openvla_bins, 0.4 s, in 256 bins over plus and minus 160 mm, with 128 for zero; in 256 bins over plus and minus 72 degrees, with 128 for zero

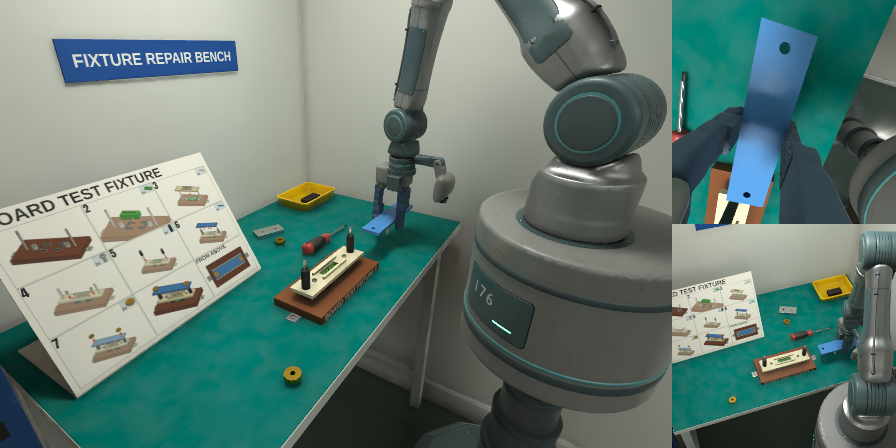R 158 -5 968, 0 90 44, 83 25 -50, 46. Base. Camera 483, 0 -90 -43

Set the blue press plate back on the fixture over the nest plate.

92 96 61 128 128 128 116 128 128 128
